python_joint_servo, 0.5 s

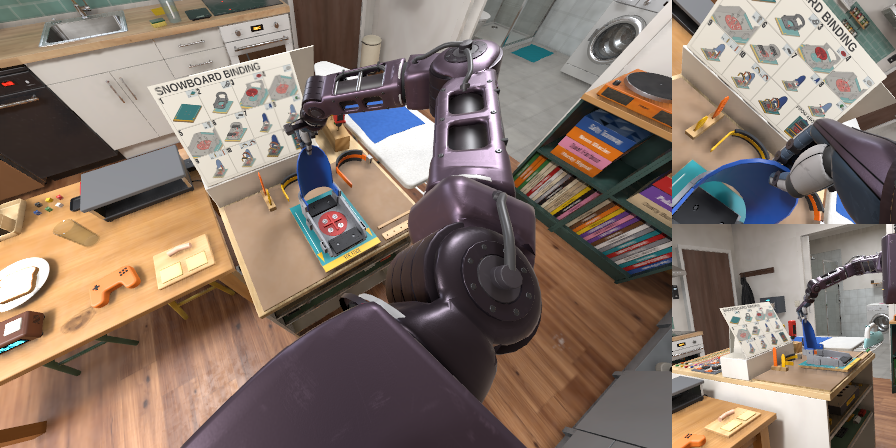R joints 104 64 -122 93 69 -50 53, 539 -358 254, -10 1 -99, 97 -24 -10, 0, tips 12 31 105, 20 43 106, 5 44 105, -9 36 47, -19 35 42. Torso joints 850. Base. Head -44 58. Camera 100 -52 696, 38 -36 -85, -69 -72 0
arm.servo_j([1.818, 1.124, -2.121, 1.625, 1.199, -0.869, 0.927])
arm.gripper.move(0.000)
arm.move_thumb(0.012, 0.031, 0.105)
arm.move_index(0.020, 0.043, 0.106)
arm.move_middle(0.005, 0.044, 0.105)
arm.move_ring(-0.009, 0.036, 0.047)
arm.move_little(-0.019, 0.035, 0.042)
torso.move(0.850)
base.move(0.000, 0.000, 0.000)
head.move(-0.768, 1.015)

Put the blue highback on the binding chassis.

arm.servo_j([1.799, 1.108, -2.121, 1.608, 1.192, -0.865, 0.942])
arm.move_thumb(0.014, 0.042, 0.101)
arm.move_index(0.018, 0.036, 0.103)
arm.move_middle(0.005, 0.040, 0.103)
arm.move_ring(-0.009, 0.036, 0.046)
arm.move_little(-0.018, 0.035, 0.043)
